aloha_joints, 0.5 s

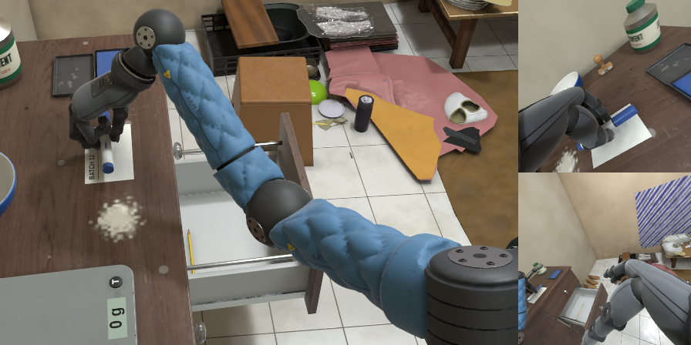R joints 91 34 -33 119 79 -89 94, 512 -65 737, -10 78 -62, 99 2 -14, 96, tips 17 -13 122, 29 106 123, 6 107 125, -18 107 121. L joints 69 25 18 66 -33 -103 49, 603 632 473, 1 -3 -100, 6 -100 3, 12, tips 17 -32 124, 25 -60 125, 6 -61 124, -13 -42 56. Torso joints 193. Camera -200 549 1248, 66 -14 -74, -17 -99 4
[1.205, 0.433, 0.321, 1.148, -0.584, -1.799, 0.848, 0.12, 0.017, -0.032, 0.124, 0.025, -0.060, 0.125, 0.006, -0.061, 0.124, -0.013, -0.042, 0.056, 1.595, 0.600, -0.582, 2.070, 1.382, -1.558, 1.642, 1.00, 0.017, -0.013, 0.122, 0.029, 0.106, 0.123, 0.006, 0.107, 0.125, -0.018, 0.107, 0.121, 0.193]

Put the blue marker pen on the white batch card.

[1.169, 0.424, 0.335, 1.143, -0.578, -1.766, 0.872, 0.00, 0.017, -0.043, 0.120, 0.024, -0.054, 0.123, 0.006, -0.055, 0.122, -0.013, -0.042, 0.056, 1.595, 0.600, -0.582, 2.070, 1.382, -1.558, 1.643, 1.00, 0.017, -0.013, 0.122, 0.029, 0.106, 0.124, 0.006, 0.107, 0.125, -0.018, 0.107, 0.121, 0.193]
